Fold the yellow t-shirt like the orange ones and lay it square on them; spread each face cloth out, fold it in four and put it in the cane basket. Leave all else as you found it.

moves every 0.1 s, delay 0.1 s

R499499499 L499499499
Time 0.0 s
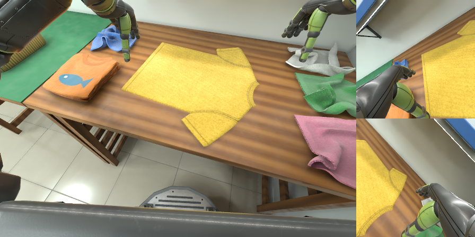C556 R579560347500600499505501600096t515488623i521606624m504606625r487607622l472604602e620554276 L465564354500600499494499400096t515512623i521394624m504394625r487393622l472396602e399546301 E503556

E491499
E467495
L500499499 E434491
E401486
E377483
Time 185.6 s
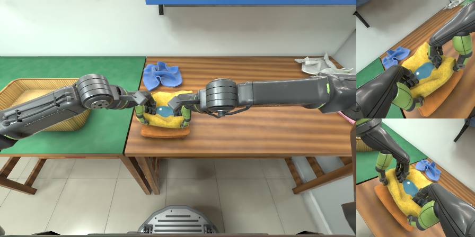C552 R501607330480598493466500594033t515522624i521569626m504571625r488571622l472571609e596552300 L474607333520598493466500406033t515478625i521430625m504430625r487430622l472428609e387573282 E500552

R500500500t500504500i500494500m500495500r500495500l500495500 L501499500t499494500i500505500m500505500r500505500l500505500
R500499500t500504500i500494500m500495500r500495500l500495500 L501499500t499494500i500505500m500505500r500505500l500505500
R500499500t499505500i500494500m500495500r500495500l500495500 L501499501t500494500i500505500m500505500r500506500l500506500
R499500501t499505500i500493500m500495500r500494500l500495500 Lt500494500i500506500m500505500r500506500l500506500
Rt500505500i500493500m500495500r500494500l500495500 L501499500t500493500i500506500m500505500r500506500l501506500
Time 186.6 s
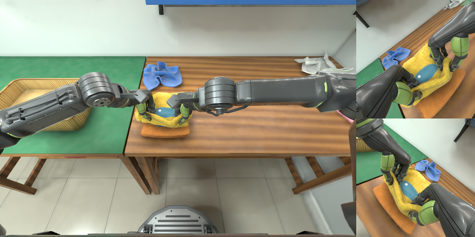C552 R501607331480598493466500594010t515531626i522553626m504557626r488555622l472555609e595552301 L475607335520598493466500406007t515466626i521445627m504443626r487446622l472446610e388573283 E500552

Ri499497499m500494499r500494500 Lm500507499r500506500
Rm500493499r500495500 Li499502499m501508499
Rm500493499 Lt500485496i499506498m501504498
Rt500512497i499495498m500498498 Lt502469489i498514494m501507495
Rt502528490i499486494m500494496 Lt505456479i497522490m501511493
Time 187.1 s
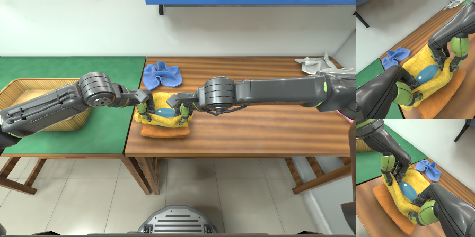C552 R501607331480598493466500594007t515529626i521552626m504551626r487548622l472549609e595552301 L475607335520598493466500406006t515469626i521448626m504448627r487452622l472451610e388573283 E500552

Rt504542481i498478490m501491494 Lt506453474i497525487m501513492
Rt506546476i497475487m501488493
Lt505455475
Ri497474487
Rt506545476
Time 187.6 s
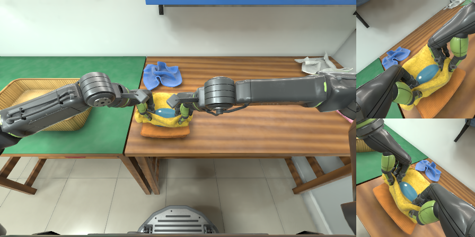C552 R501607331480598493466500594003t515533625i521552626m502550625r487548622l472549609e595552301 L475607335520598493466500406002t515465625i521447626m503447626r487452622l472451610e388573284 E500552

Rm504488494
Ri497474486
R501498500 L500497500
R501494500 L500493500
R501488501 L501488500
R501483502 L501483500
R501480503 L500480501
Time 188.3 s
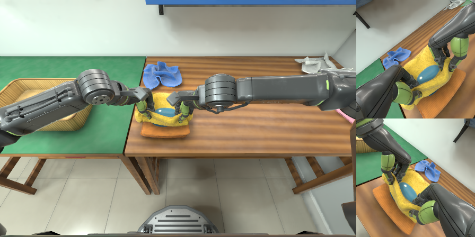C552 R501605331480598493466500594002t515534625i521552626m501550625r487548622l472549609e595550300 L475605335520598493466500406002t515465625i521447626m503447626r487452622l472451610e388572284 E500552

R501480504501500500500 L500479502501500500500
R501480505502500501500 L500479503502500500500
R502480505503500501500 L500480504503500499500
R502480505504500502500 L500480504504500498500
R502480506505500502500 L500480504505500498500
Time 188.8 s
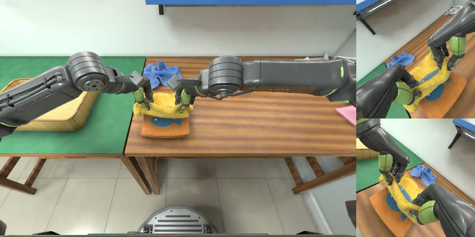C552 R501595334480598496466497594002t515534625i521552626m501550625r487548622l472549609e596545300 L475595337520598495466503406002t515465625i521447626m503447626r487452622l472451610e388568286 E500552

R501480506506500502500 L500480504506500498500
R501480506506500502500 L500480504506500498500
R501481505505500502500 L500481503505500498500
R502480505505500502500 L500480503505500498500
R502480505505500502500 L500480502505500499500
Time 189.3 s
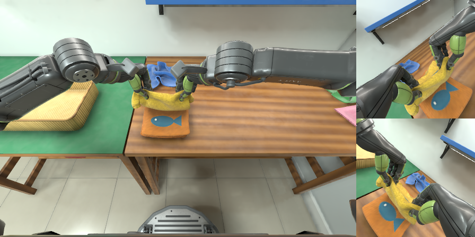C552 R502584338476597505466487593002t515534625i521552626m501551625r487548622l472549609e598542298 L474584340524597505466513407002t515464625i521447626m503447626r487452622l472451610e388566286 E500552

R501480504505500502500 L500480502505500499500
R501481503504500501500 L500481502504500498500
R501483503504500501500 L500482502504500498500
R501486502503500501500 L500485501503500499500
R501489501502500501500 L501489500502500500500
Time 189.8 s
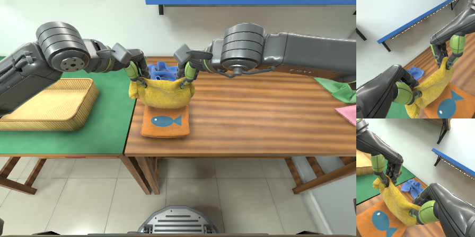C552 R502574341473595513466478592002t516534625i522552626m501551625r487548622l472549609e599539297 L474574342527595513466522408002t515464625i521447627m503447626r487452622l472451610e387563286 E500552

R501492501 L501493500
L500496500501500500500
L500498499
hold
hold
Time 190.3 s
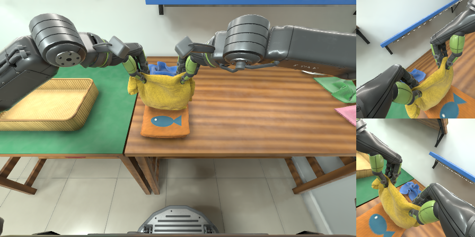C552 R502571342472595515467476591002t516534625i522552626m501551625r487548622l472549609e599538296 L474571343527595515466524409002t515464625i521446627m503447626r487452622l472451610e388562287 E500552

hold
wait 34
R501497502 L500497502
R501494505 L500494505
R500492507 L501493507
R500493507501500500500 L501493507
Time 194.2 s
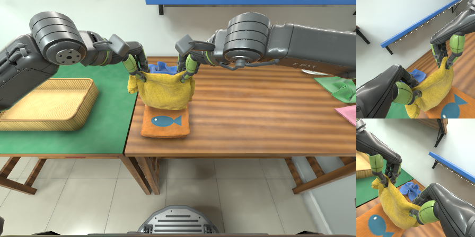C552 R502570344472595514467476591002t516534625i522552626m501551625r487548622l472549609e599537297 L474570344527595515466524409002t515464625i521446627m503447626r487452622l472451610e389561288 E500552

R500493507 L500493506
R501493506 L500493505
R501496503 L500495503
hold
hold
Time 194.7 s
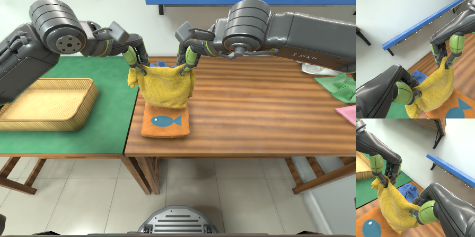C552 R502568347472595515467476591002t516534625i522552626m501551625r487548622l472549609e598537297 L474568347527595515466524409002t515464625i521446627m503447626r487452622l472451610e390560289 E500552

L500499499
hold
hold
B501495500
B503487500
B505476500
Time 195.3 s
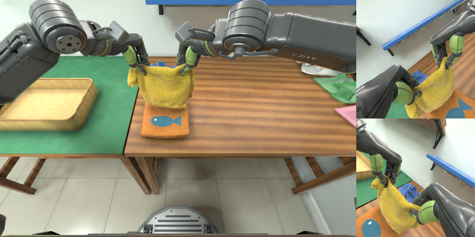C552 R503568347473595515467476591002t516534625i522552626m501551625r487548622l472549609e599537297 L475568348527595515467524409002t515464625i521446627m503447626r487452622l472451610e390560289 E500552

R505499500 B508466500
B510457500
B512449500
B513443500
B514439500
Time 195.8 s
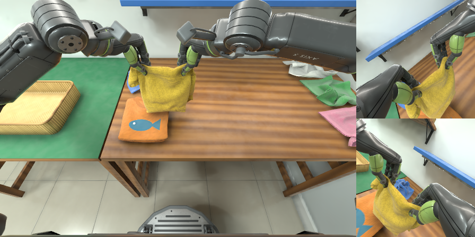C552 R503568347472595515467476591002t516534625i522552626m501551625r487548622l472549609e599537297 L475568348527595515466524409002t515464625i521446627m503447626r487452622l472451610e390560289 E500552

B514436500
B514435500
B515435500
B515437500
B514441500
